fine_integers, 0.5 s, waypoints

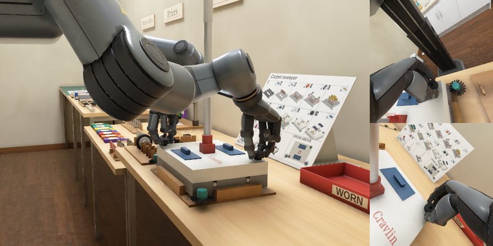R 547 -91 921, 0 0 -100, 94 34 0, 24, tips 16 25 124, 25 67 125, 6 65 125, -13 40 66. L 386 136 919, -1 -1 -100, 93 37 -1, 24, tips 17 -25 124, 25 -66 124, 6 -66 125, -13 -40 66. Base. Camera 83 -846 1130, 34 93 -16, 94 -35 0
54676,-9094,92066,17970,25742,33,2415,1626,2527,12352,2531,6670,12456,560,6515,12530,-1310,4010,6632,38584,13616,91931,-17606,-25997,122,2433,1666,-2523,12359,2530,-6649,12435,560,-6562,12529,-1311,-4025,6639,0,0,0

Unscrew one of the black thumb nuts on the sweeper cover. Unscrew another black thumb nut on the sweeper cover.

54662,-9127,91912,9904,29795,-124,749,1739,3481,12152,2527,6280,12353,560,6032,12286,-1312,4013,6251,38483,13558,91879,-9488,-29898,-11,766,1772,-3398,12155,2529,-6149,12345,560,-6282,12325,-1316,-4029,6131,3,1,1
